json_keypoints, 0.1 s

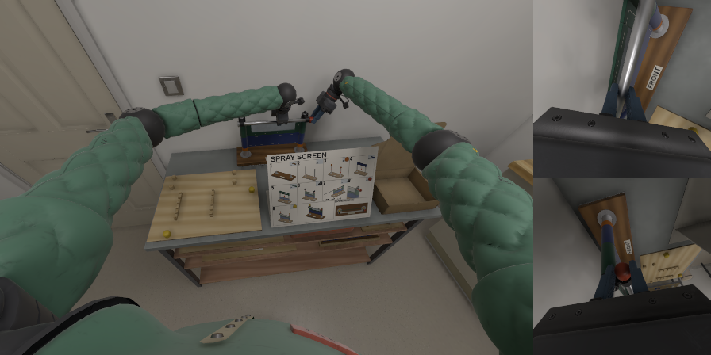R 1035 -94 1054, -12 48 -87, -97 -24 0, 26. L 991 71 1054, 48 12 -87, -84 -21 -50, 16. Base. Head 8 48. Camera 149 11 1599, 65 9 -75, 14 -99 0
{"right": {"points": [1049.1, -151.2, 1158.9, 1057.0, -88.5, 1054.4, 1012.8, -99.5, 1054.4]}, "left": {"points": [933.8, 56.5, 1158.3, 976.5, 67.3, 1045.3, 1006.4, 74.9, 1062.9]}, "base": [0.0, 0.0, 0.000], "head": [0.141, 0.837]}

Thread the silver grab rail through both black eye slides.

{"right": {"points": [1047.3, -141.3, 1158.6, 1041.9, -79.9, 1055.1, 1022.5, -84.9, 1055.1]}, "left": {"points": [934.7, 45.9, 1158.6, 984.3, 56.8, 1049.4, 1001.4, 61.3, 1059.5]}, "base": [0.0, 0.1, 0.000], "head": [0.138, 0.837]}
